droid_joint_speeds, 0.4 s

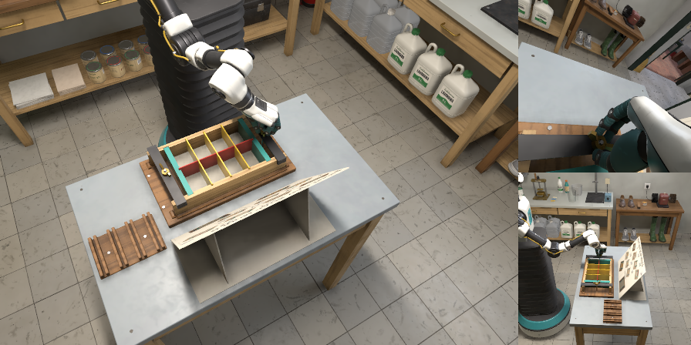R joints 39 -3 82 26 -94 -44, 588 -125 102, 0 0 -100, 61 79 0, 15, tips 14 31 125, 24 62 126, 6 61 126, -10 43 56, -22 42 51. Torso joints 391. Base. Camera 1154 -610 970, -43 36 -83, 60 80 4

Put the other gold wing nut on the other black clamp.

[0.02, -0.05, 0.02, -0.05, -0.04, 0.03, 0.50, 0.002, -0.038, 0.000, 0.001, 0.040, 0.000, 0.001, 0.044, 0.001, 0.000, -0.006, 0.016, 0.001, -0.005, 0.012, 0.000, 0.000, 0.000, 0.000]
